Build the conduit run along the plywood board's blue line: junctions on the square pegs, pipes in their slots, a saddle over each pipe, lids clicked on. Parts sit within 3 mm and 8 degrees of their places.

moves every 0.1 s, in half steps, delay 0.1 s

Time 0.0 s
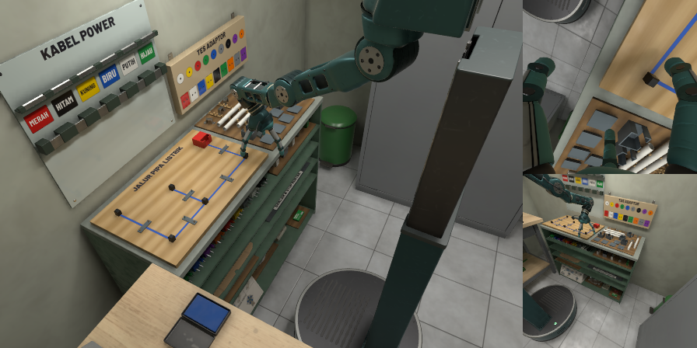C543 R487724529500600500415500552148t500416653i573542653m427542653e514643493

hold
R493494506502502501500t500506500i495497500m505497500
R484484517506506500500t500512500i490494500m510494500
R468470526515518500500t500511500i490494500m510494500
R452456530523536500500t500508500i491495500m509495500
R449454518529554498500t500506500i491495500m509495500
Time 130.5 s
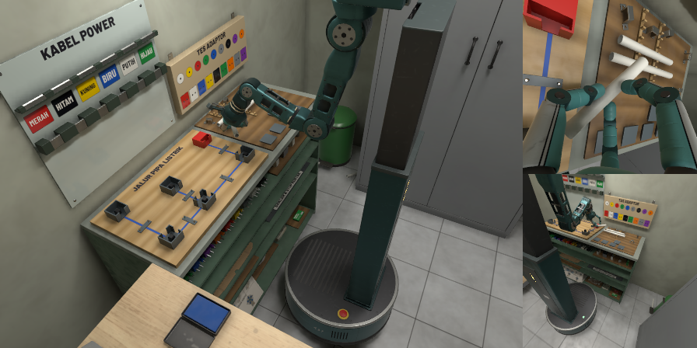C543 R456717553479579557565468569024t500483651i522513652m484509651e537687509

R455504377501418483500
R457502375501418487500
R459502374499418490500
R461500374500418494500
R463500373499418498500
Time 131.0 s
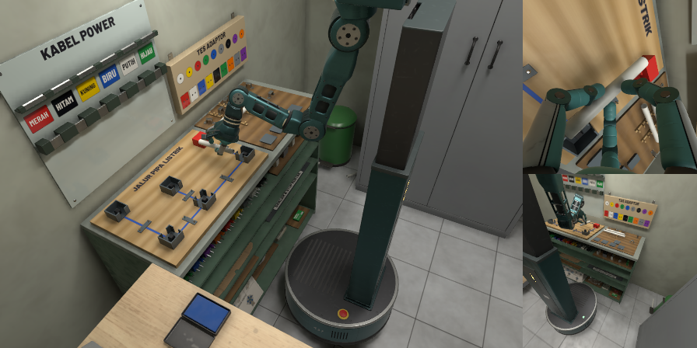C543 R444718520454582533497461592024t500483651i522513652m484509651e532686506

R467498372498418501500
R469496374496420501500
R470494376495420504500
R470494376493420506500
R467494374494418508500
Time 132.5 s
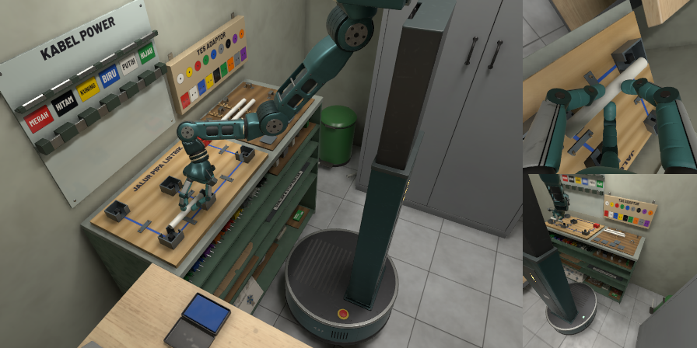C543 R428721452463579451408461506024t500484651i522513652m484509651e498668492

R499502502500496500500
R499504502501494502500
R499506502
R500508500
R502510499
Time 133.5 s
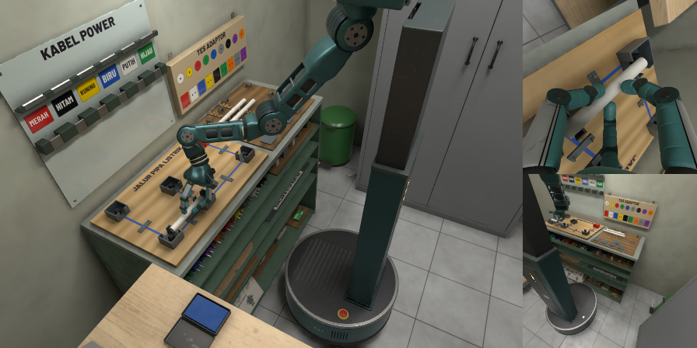C543 R427726452464579450408460504024t500484651i522513652m484509651e497668492

R500512500
R500510500
R500512500
R500512500
R500510500
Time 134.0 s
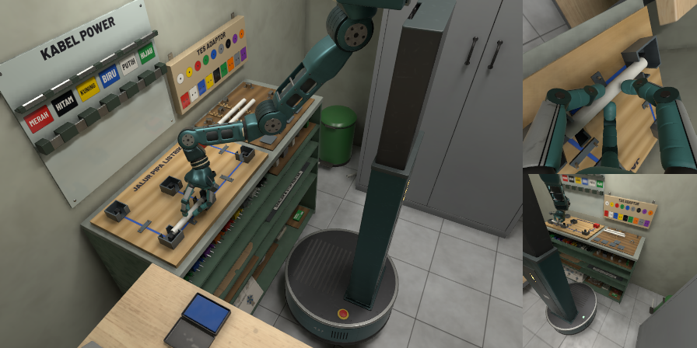C543 R427729452464579450408460504024t500484651i522513652m484509651e497667492

R500510500
R500512500
R500510500
hold
hold
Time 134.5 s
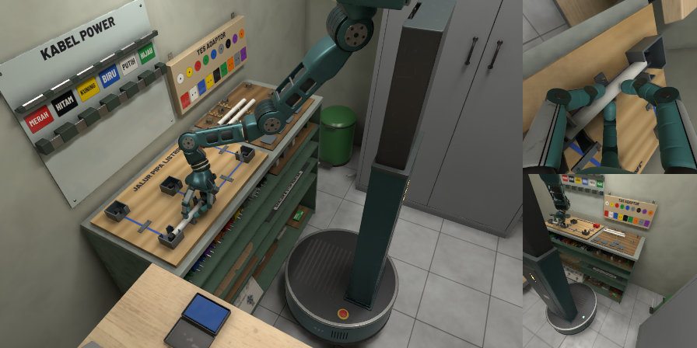C543 R427731452464579450408460504024t500484651i522513652m484509651e496667492

Rt500499501m505497498
R500504500t500499500m501499500
Rm499500500
Rt500500499i502501500m498501500
Rt500499499i503502500m498501500
Rt500498500i503502500m498501500
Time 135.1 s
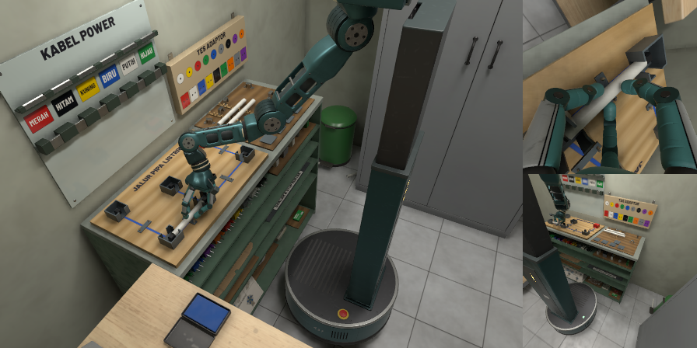C543 R427731452464579450408460504027t500482651i523513652m482510651e496667492

Rt500492501i503502500m495503501
Rt500490501i501501500m494504501
Rt500493501i499499500m496502501
Ri498499500
hold
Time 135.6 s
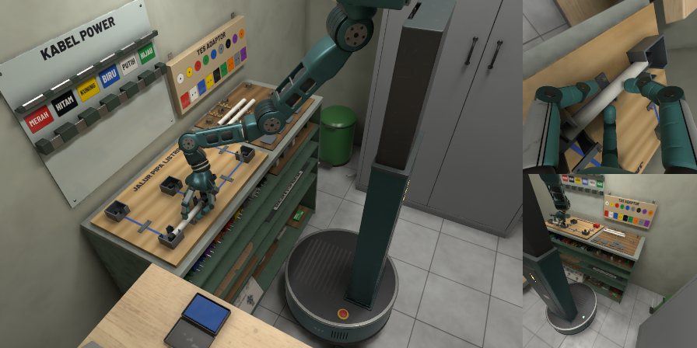C543 R427732452464579450408460504039t500473652i525515652m476514652e496667492

R500498500
R500490500t500498501
R501472502
R502456514493506498500t500501500
R502446545482518495500t500501500
R499446579473532491500
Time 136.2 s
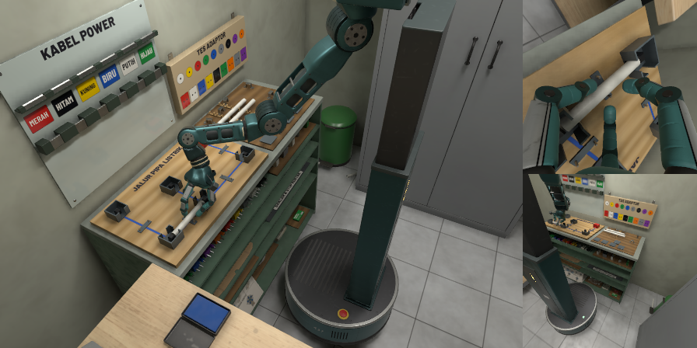C543 R427726453463578449408461506040t500472653i524514652m476514652e497668493

R495456607471542492500
R491470623473548491500
R490482629476550490500
R493490631483550490500
R499496629490548488500
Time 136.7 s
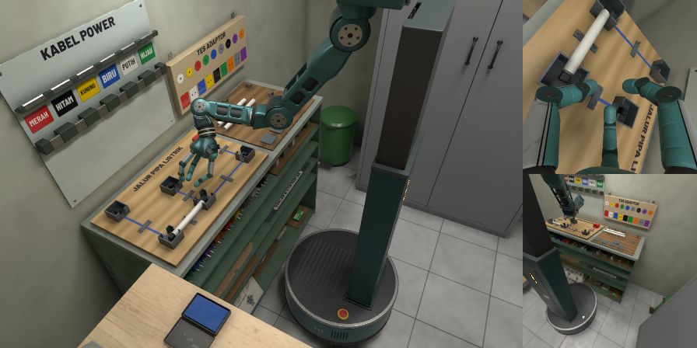C543 R425716481450569448416474547039t500472653i524514652m476514652e505674509

R504498628494544487500
R511500628497542488500
R515500629499542488500
R521498627499542488500
R525498626500540485500
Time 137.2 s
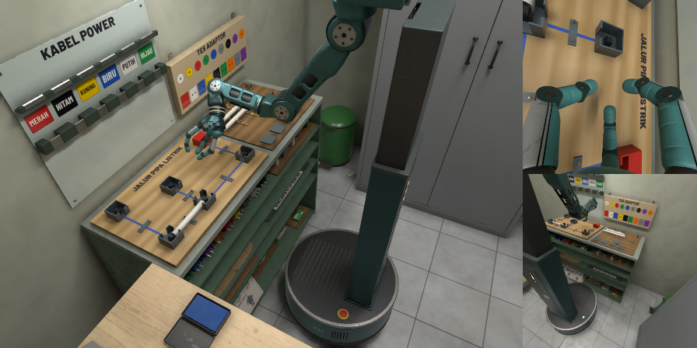C543 R427715516440573467440486579039t500472653i524514652m476514652e511675521

R530500622502540485500
R536500623504540484500
R542500621504540486500
R546498620506540484500
R550500619508538483500
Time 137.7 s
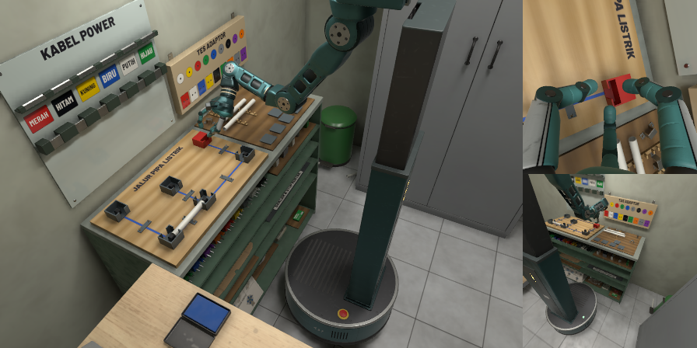C543 R435715550442581490471491595039t500472653i524514652m476514652e515674531

R553502616509536481500
R558506612509534481500
R559508606511528478500
R556518597511518478500
R547526578509510481500
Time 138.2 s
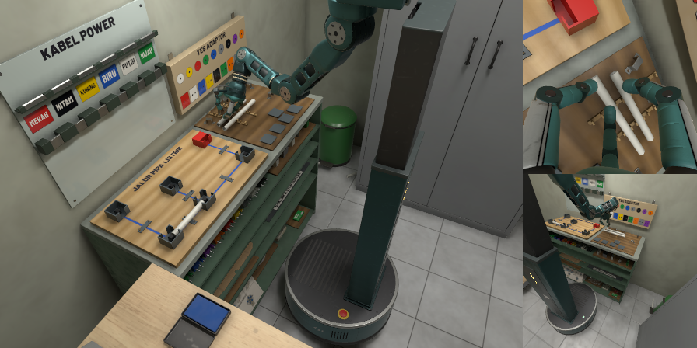C543 R449716578455589511499487599039t500472653i524514652m476514652e518671541

R532532549504502486500
R517530524502498493500
R507516509
hold
hold
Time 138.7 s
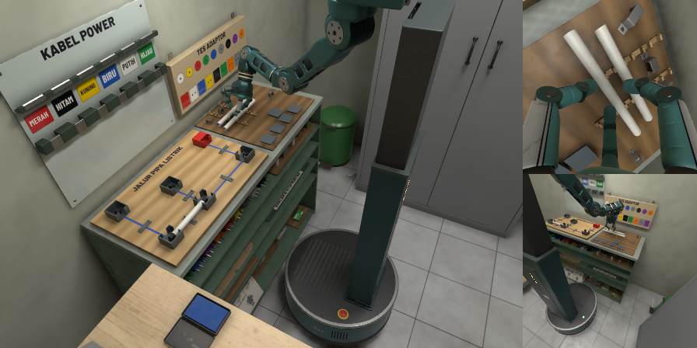C543 R458724593467593518502482598039t500472653i524514652m476514652e518666548

R499500498
hold
R500502500
R500512500499500498500
R502524499
R502536499
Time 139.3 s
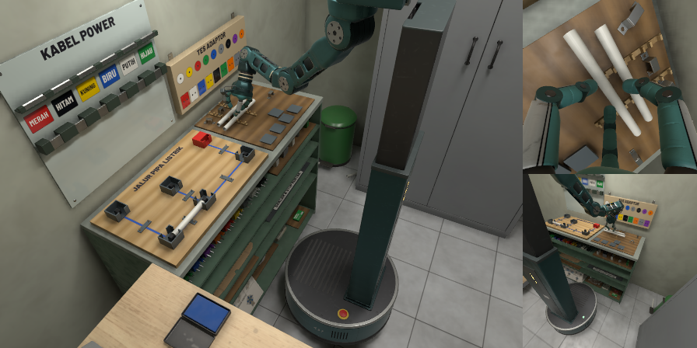C543 R458725593468593518502482598039t500472653i524514652m476514652e518666548

R502546499502502499500
R500542500
R500532500
R500516500
hold
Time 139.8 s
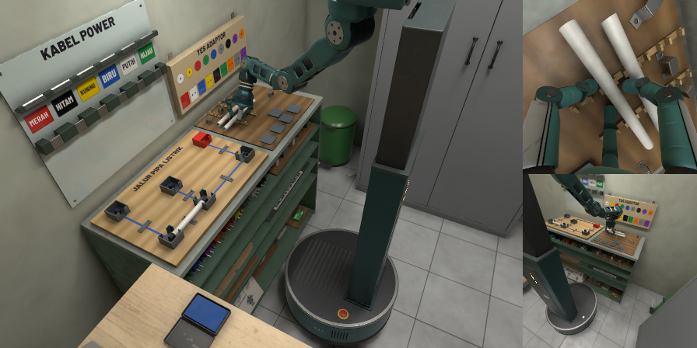C543 R459734593468593519503481598039t500472653i524514652m476514652e517666548

hold
Rt500502500i499499500m501499500
Rt500505500i496498500m504498500
Rt500506500
Rt500506500i496498500m504498500
Rt500500499i496498500m504498500
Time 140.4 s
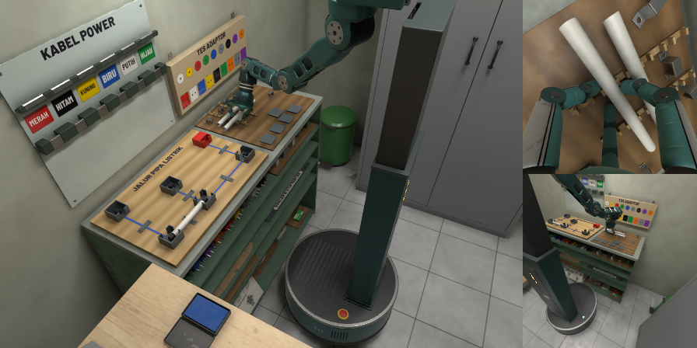C543 R459735593468593519503481598031t500477653i521512652m479512652e517666548

Rt500499499i499500500m504498500
R501502502t500505498i497498498m502499499
Rt500509498i493496497m506497497
Rt500508498m505497497
Ri492496497
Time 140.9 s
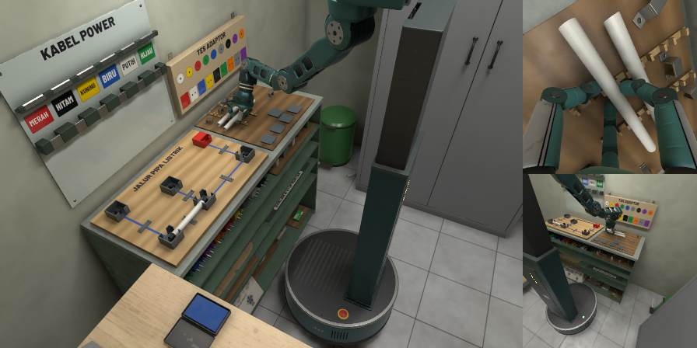C543 R459735593468593519502481598026t500478653i520512652m483510651e517666548

Rt500507497i491495496m505498498
Rt500508497i490494496m505497498
hold
R501498504m505498498
R501482504500500500500i491495496m505498498
R501460504501498502500
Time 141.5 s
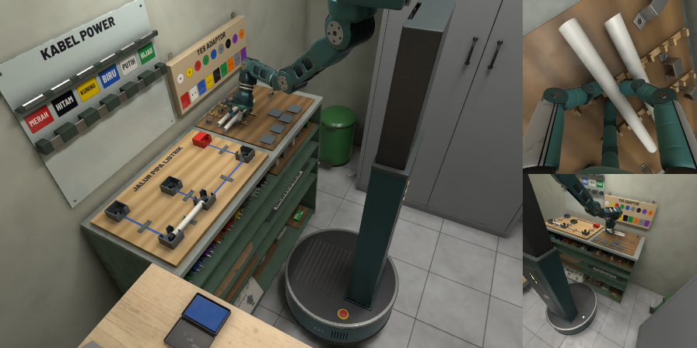C543 R459735593468593519502481598025t500479652i520511652m484509651e517666548

R498442499511486509500i490495495m504499498
R496434485524470520500t500504499i493496497
R487442468535454530500t500504498i492495496m504498498
R474454459542442532500i491495496
R469464448545436527500
